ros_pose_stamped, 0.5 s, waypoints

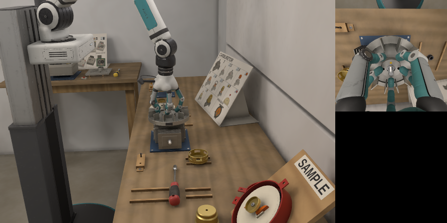R 506 -154 978, -6 5 -100, 80 60 -1, 57, tips 0 -32 146, 30 -10 146, 17 24 146, -28 38 146, -28 -9 146. Base. Camera 544 -1494 1446, -2 94 -34, 100 1 -4
pose: {position: {x: 0.5057, y: -0.1536, z: 0.9776}, orientation: {x: -0.449, y: -0.893, z: -0.011, w: 0.038}}
gripper: {position: 0.0569}
thumb: {thumb_x: 0.0000, thumb_y: -0.0320, thumb_z: 0.1462}
index: {index_x: 0.0296, index_y: -0.0099, index_z: 0.1463}
middle: {middle_x: 0.0175, middle_y: 0.0240, middle_z: 0.1461}
ring: {ring_x: -0.0283, ring_y: 0.0385, ring_z: 0.1462}
little: {little_x: -0.0280, little_y: -0.0089, little_z: 0.1461}
base: {forward: 0.0000, left: 0.0000, turn_left: 0.000}

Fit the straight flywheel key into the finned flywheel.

pose: {position: {x: 0.5057, y: -0.1541, z: 0.9839}, orientation: {x: -0.449, y: -0.893, z: -0.009, w: 0.035}}
gripper: {position: 0.0698}
thumb: {thumb_x: 0.0000, thumb_y: -0.0410, thumb_z: 0.1462}
index: {index_x: 0.0386, index_y: -0.0129, index_z: 0.1463}
middle: {middle_x: 0.0241, middle_y: 0.0329, middle_z: 0.1463}
ring: {ring_x: -0.0301, ring_y: 0.0417, ring_z: 0.1464}
little: {little_x: -0.0393, little_y: -0.0123, little_z: 0.1463}
